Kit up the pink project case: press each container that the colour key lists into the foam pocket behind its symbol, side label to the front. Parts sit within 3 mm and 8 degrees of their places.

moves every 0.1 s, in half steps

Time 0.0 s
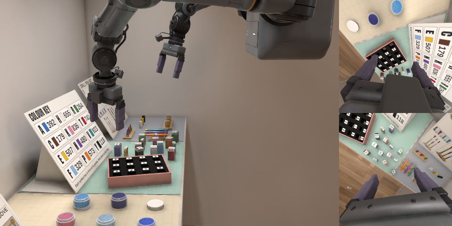C514 R497554646473596491432487573094e583461668 L450576529496598519415486551094e484477456

hold
B501503497
B502512490
B504524480
B507535470
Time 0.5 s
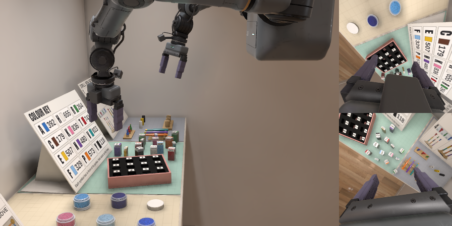C514 R499554644473596492435487575094e586461663 L449576529496598519417486554094e480477454

B509545461
B511552455
B512557450
B513561447
B513562446
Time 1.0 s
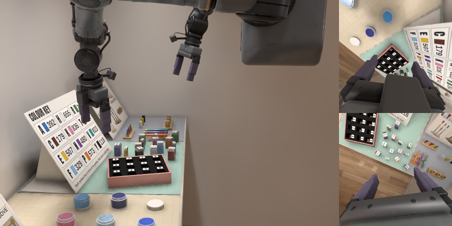C514 R514554625472596498451487586094e602461631 L441576523500598519429486570094e460477444

B513560448
B513557450
B511551455
B509543462
B507534470
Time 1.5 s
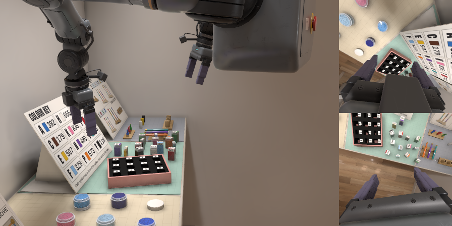C514 R523554607472596503467487593094e611461596 L434576519504598519443486581094e437477438

B505524479
B502513489
hold
hold
hold
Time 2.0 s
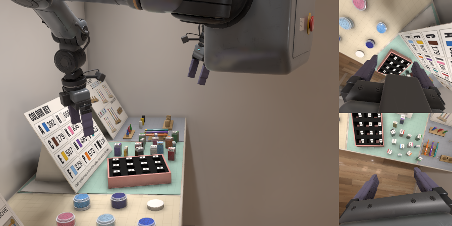C514 R525554605472596504469487594094e612461588 L433576519504598519445486582094e432477438

hold
hold
hold
R487510510497502506496 L495496479
R475522523494504509485 L489490453
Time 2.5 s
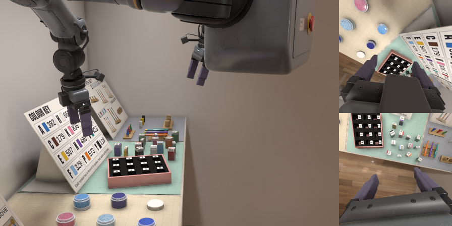C514 R523556606470595503471488595094e612462589 L432576516504598519445486582094e432477436

R457536536492504511500 L485486432
R444548549492504514472 L485484424
R440556553492506517500 L483486420
R440558556492506517475 L482486418
R440558556493504516500 L483484420
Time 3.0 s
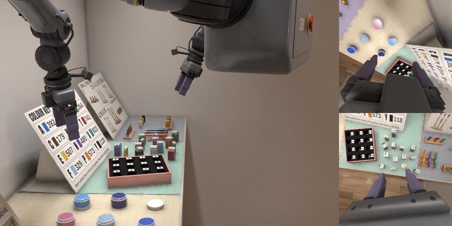C514 R507570620456590496476493597052e605485596 L427571494504598519445486582094e428473415

R440560556493504516488 L485484421
R443562553493506516500 L486488434
R444564552493506516496 L489492451
R444566552495504517500 L494494475
R447570549495504517500
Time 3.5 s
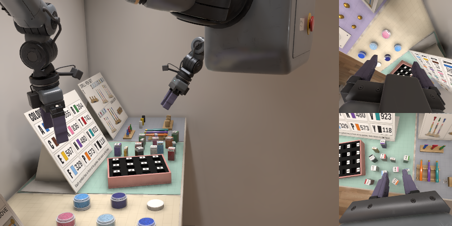C514 R493587633444583492481497598037e590512596 L425569480504598519445486582094e429471399

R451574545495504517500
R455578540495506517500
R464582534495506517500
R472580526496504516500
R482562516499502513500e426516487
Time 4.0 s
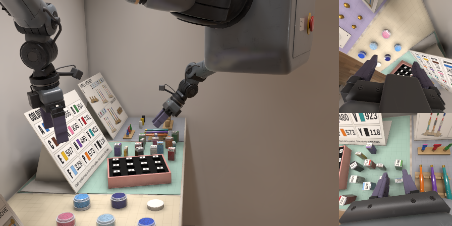C514 R482610643431571489485500599037e566525593 L425569481504598519445486582094e429471399

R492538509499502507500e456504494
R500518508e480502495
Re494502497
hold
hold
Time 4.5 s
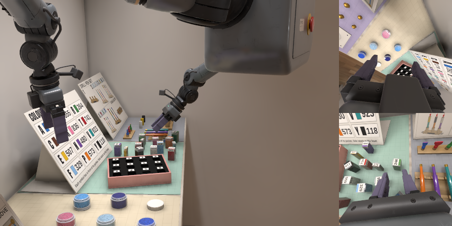C514 R481614644429570489485500599037e560526592 L425569481504598519445486582094e429471399

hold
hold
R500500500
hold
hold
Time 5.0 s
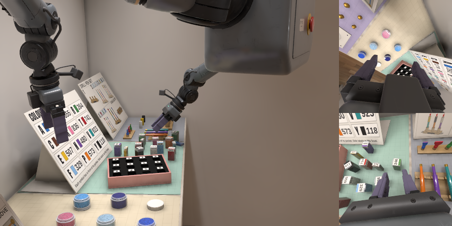C514 R481614644429570489486501599037e560526592 L425569481504598519445486582094e429471399

R520490503501500501538
R540482505
R548478508e564482512
R540478505e554480510 L500500500
R523486502e531490505
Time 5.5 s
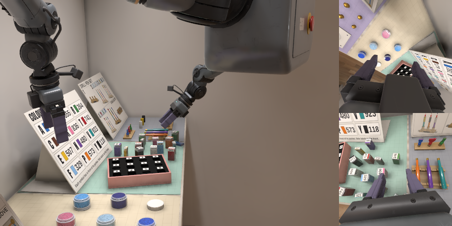C514 R491609645429570490486500599062e573523594 L425569481504598519445486582094e429471399

Re508498500
R499498499
hold
hold
hold
hold
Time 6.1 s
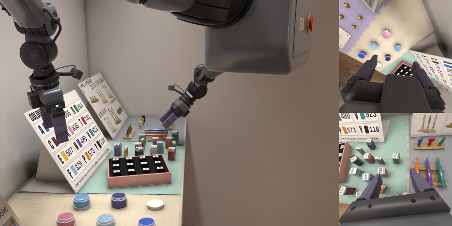C514 R491609645429570490486500599075e574523594 L425569481504598519445486582094e429471399

R520492503500500500470
R540482505
R548478508
R541478506
R523486502
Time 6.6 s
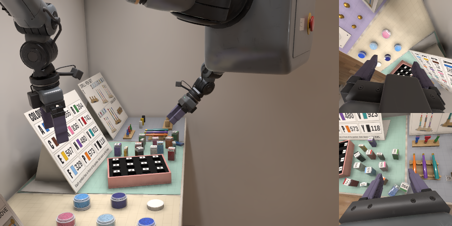C514 R500604647429570490486500599060e584519595 L425569481504598519445486582094e429471399

R507496501
hold
hold
hold
hold
hold
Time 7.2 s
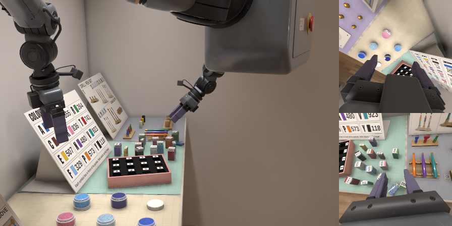C514 R501604647429570490486500599045e585519595 L425569481504598519445486582094e429471399

R499502501500512500500
R499504504500524500500
R500506506500530500500
R499504510500534503500
R497502511500538503500
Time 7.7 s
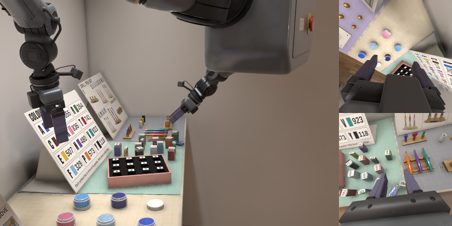C514 R501605648428569505508500600045e593520592 L425569481504598519445486582094e429471399

R497504509500538503500
R497506509500536503500e525516483
R500506508501536501497
R500506508501538501497
R500506508501538501500
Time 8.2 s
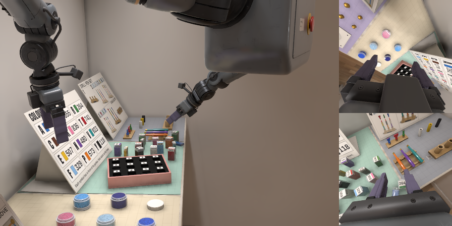C514 R500606651435568534546500589045e600523588 L425569481504598519445486582094e429471399

R502506507501536501500
R502506507501536501500
R502506507501536501500
R500506506501536501500
R503506506501538501500
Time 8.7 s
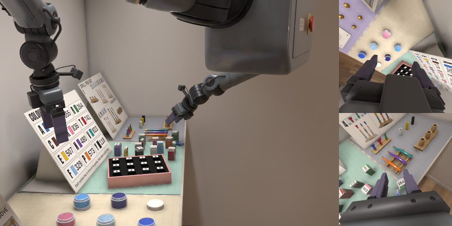C514 R501608653450566555574500567042e600530585 L425569481504598519445486582094e429471399

R503506506501538501500
R503506506503536500500
R503506506503536500497
R504506504501536501497
R504506504501536501500e470534479
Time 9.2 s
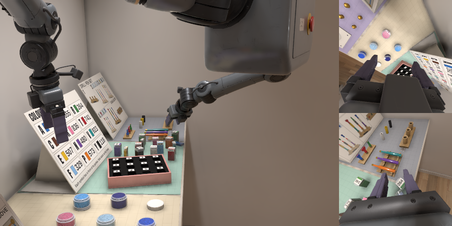C514 R502610654471565570593500537042e594538580 L425569481504598519445486582094e429471399

R507508504503536500500
R506508503503536500500
R506506503503538500500
R506506503503538500500
R506506500501536499500
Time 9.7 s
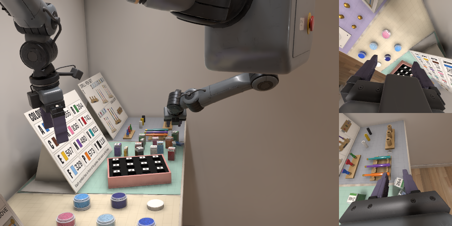C514 R504612655498563577600500502039e583545577 L425569481504598519445486582094e429471400

R506506500501536499500
R507506501503538500500
R507506498503538500500
R507506498501536499500
R507504498501534499500
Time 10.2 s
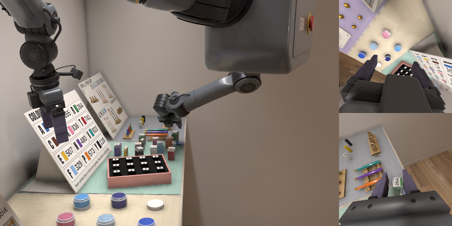C514 R505613655526562574595500467039e567547576 L425569481504598519445486582094e429471399

R504502499501524499500
R501502499500514500500
hold
R500502500500502500500
hold
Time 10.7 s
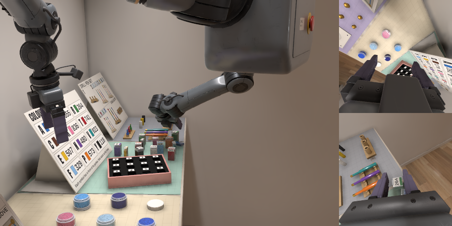C514 R506614655533562571591500458039e560547575 L425569481504598519445486582094e429471399

R500500500
R500502500
R500514500
R499526499
R499526499
R500518500501500499485
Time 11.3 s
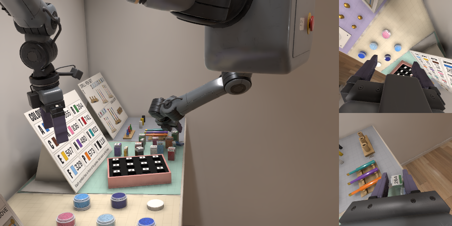C514 R506618655533562571591500458039e558548574 L425569480504598519445486582094e429471399

R500510500
R500506500
hold
hold
hold
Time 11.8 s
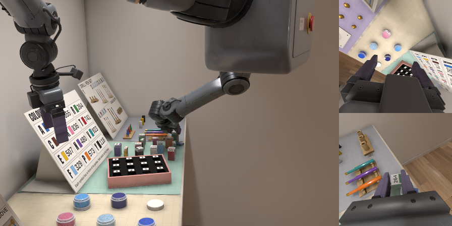C514 R506620655533561572591500458029e556548573 L425569481504598519445486582094e429471399

hold
hold
R500480500500498500490
R499458499500494500500
R496436493500484500500
R491426480500472500500
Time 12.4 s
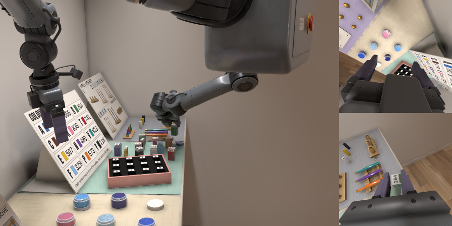C514 R505609653526561575594500467029e565546577 L425569481504598519445486582094e429471399

R488436469500466500500
R485454461500466500500
R482478455500466500500e557492502
R484494456500464500500e551496496
R485500455500464500500
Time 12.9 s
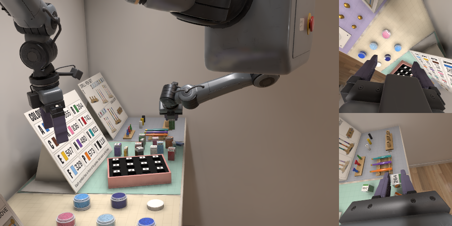C514 R501601641500561579600500501029e583543580 L425569480504598519445486582094e429471399

R484500456500464500500
R484500456500464500500
R484500454500464500500
R484500454500464500500
R484502454499464501500
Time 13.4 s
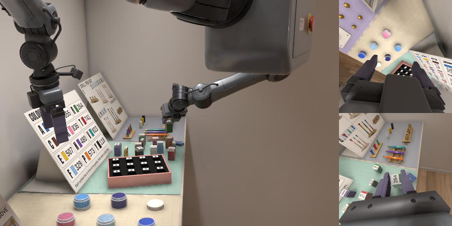C514 R496601629473561574594499535029e595538581 L425569481504598519445486582094e429471399

R484500454499466501500
R485500452500466500500
R485502452500464500500
R485500452500464500500
R487500451500464500500
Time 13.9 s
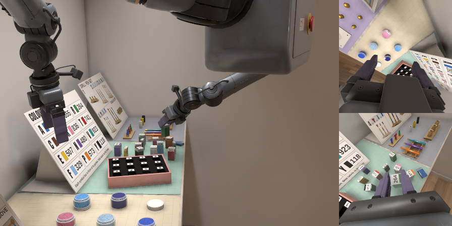C514 R493601616452561562579500561029e602530583 L425569481504598519445486582094e429471399

R487500451500464500500
R487500451500464500500
R488500449500464500500
R488500449499464501500
R488500449499464501500
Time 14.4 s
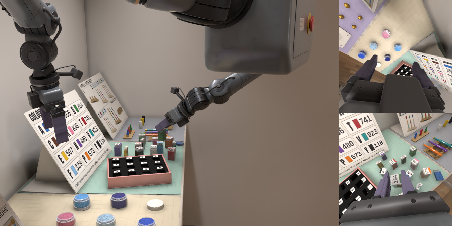C514 R489601601432561540550500587029e605523586 L425569481504598519445486582094e429471399

R488500449500464500500
R488500449500464500500
R488500449500464500500
R489500448500466500500
R489500448500466500500
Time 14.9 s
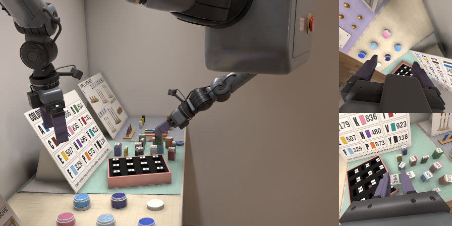C514 R486601586422561515518500598029e605519588 L425569481504598519445486582094e429471399

R491502449500464500500
R491508449500464500500
R492516451499464499500
R494518460499470499500
R495514473500478500500
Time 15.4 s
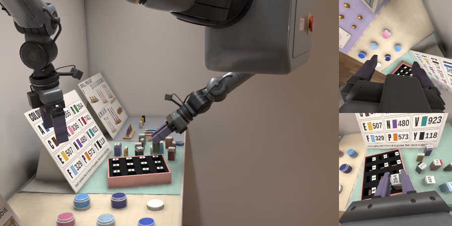C514 R484604574422562490487500599029e602521589 L425569481504598519445486582094e429471399

R498508487500488500500
R500504497
hold
hold
R501516499
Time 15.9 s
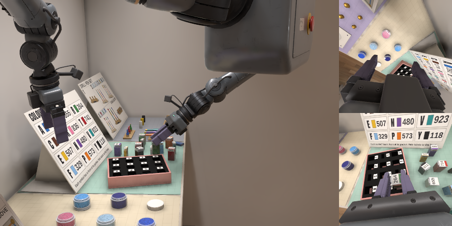C514 R483605573422562487484500599029e601522588 L425569481504598519445486582094e429471399

R503530500500498500500
R503532500
R501528501 L500500500
R500532500
R500538500
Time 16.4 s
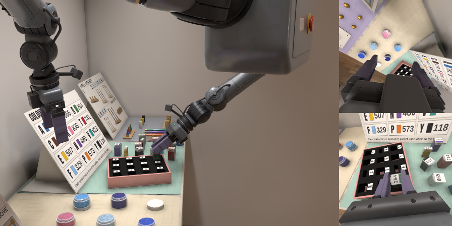C514 R484615573422561486483500598029e600527586 L425569481504598519445486582094e429471399

R500534500
R500526500
R500514500
hold
hold
R501504499499500499510
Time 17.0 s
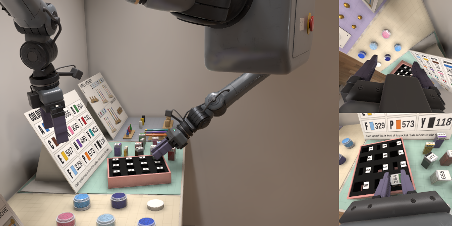C514 R484618573422561486483500598029e599530584 L425569481504598519445486582094e429471399

R501502499499500499508
hold
hold
hold
hold
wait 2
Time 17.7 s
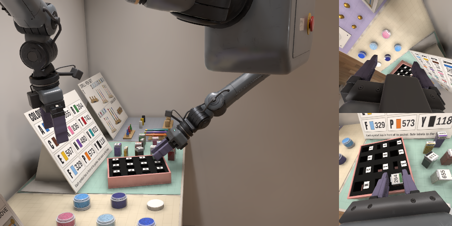C514 R484619572422562486483500598037e599530584 L425569480504598519445486582094e429471399

R501478501501502496500
R501454501503506491500
R503432506504510482500
R506420503502514472507
R506428506501518467500
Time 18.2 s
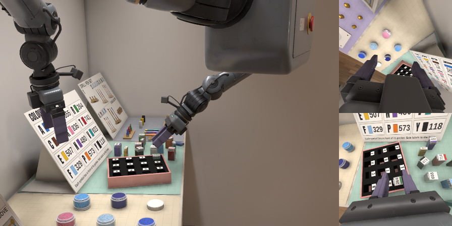C514 R485605573431572493490500600037e600520590 L425569480504598519445486582094e429471399

R510450504501518467500
R510476504501516467500
R510496504501516467500
R506502503500514472500
R506504503498512476500
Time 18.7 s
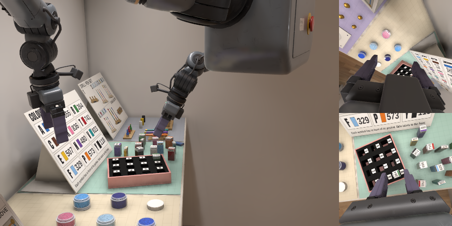C514 R487598574452588502505500600044e591521592 L425569480504598519445486582094e429471399

R504504501498508484500
R501502499
hold
hold
B500499500
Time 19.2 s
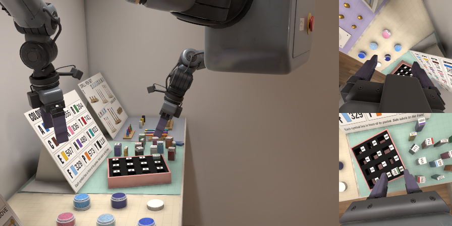C514 R488598574460592504509500600044e587524592 L425569480504598519445486582094e429471399

R500500500 B502494500
B506484500
B510473500
B514463500
B518454500
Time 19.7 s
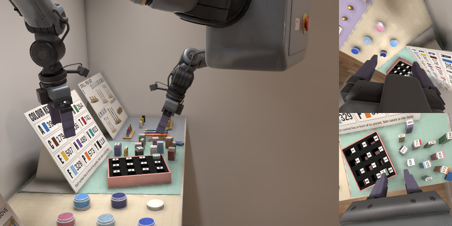C514 R490599588460592504509500600044e588524604 L427569495504598519445486582094e431471411

B520448500
B521444500
B522442500
B522441500
B521443500
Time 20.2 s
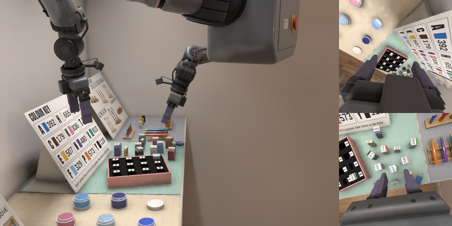C514 R494598623460592504509500600044e593524637 L431569529504598519445486582094e435471444

B520448500
B518454500
B514462500
B511471500
B507482499
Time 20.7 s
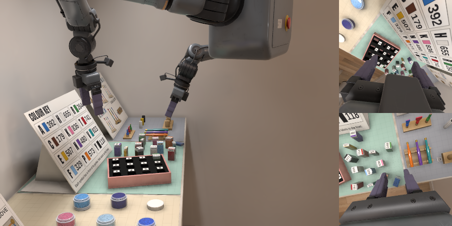C514 R498598646460592504509500600044e596524663 L435569553504598519445486582094e439471470

B503493500
hold
hold
hold
hold
